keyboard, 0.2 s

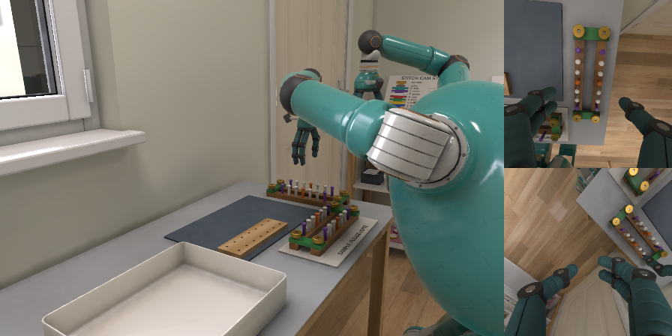R 363 193 1261, 1 100 0, -97 1 -23, 29, tips 0 -24 145, 12 23 147, -12 23 147. L 169 300 1212, -1 100 0, 56 1 83, 91, tips 0 55 146, 12 -54 147, -12 -54 147. Base. Camera 445, -1 27 96, 100 2 0

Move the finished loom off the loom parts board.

esc
